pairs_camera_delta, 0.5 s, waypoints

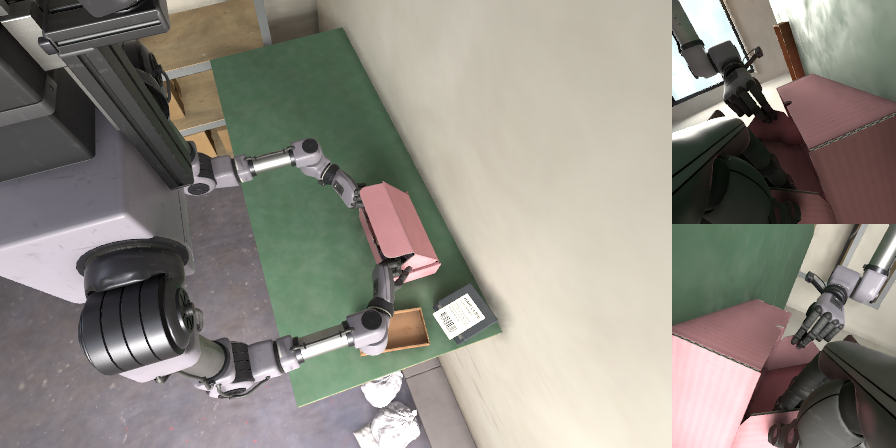R 188 117 981, 83 -36 43, -51 -79 33, 0, tips 15 40 124, 21 53 126, 5 54 125, -12 43 56, -28 40 50. L 121 -78 1079, 97 5 22, -7 -86 51, 0, tips 15 -38 124, 21 -50 125, 5 -52 125, -12 -43 55, -28 -40 51. Base. Camera 1057, -3 -44 -90

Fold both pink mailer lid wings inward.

R: position x=+0 y=+1 z=+1 rotation rx=-0.1 ry=-0.3 rz=+0.1 thumb thumb_x=+3 thumb_y=+18 thumb_z=-7 index index_x=-1 index_y=-13 index_z=-5 middle middle_x=+0 middle_y=-8 middle_z=-4 ring ring_x=+0 ring_y=+0 ring_z=+0 little little_x=+0 little_y=+0 little_z=+0 | L: position x=-3 y=+0 z=+0 rotation rx=+0.4 ry=-0.2 rz=-0.4 grip=+2 thumb thumb_x=+0 thumb_y=+2 thumb_z=+0 index index_x=+0 index_y=-2 index_z=+0 middle middle_x=+0 middle_y=-2 middle_z=+0 ring ring_x=+0 ring_y=+0 ring_z=+0 little little_x=+0 little_y=+0 little_z=+0 | base forward=+0 left=+0 turn_left=+0.0
